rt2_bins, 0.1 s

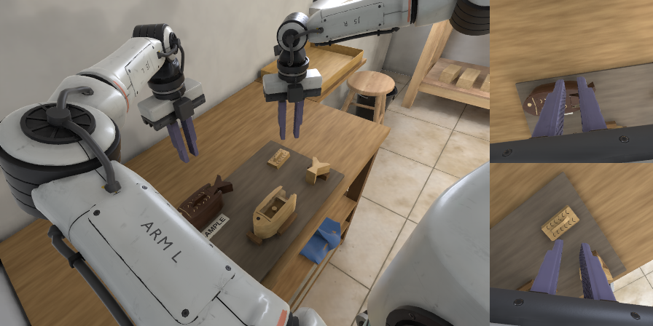R 559 -50 123, 0 0 -100, -37 -93 1, 26. L 590 220 155, 0 0 -100, 36 -93 0, 18. Base. Camera 95 285 576, 66 -28 -70, -45 -89 -7

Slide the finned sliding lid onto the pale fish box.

0 131 132 120 127 127 94 204 128 128 128 128 128 128 218 128 128 128
